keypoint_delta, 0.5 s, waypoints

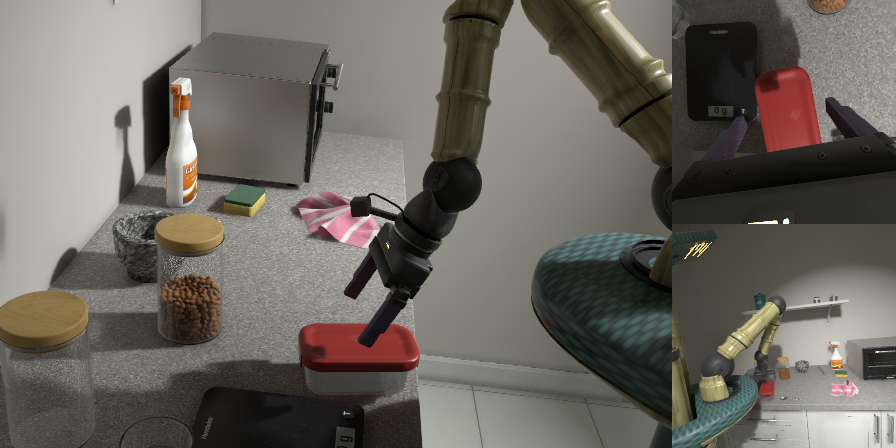R 84 536 854, -44 89 -6, -14 -1 99, 110. Camera 654, 4 43 90, 100 -9 0

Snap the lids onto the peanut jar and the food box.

R501450498499499501501499502
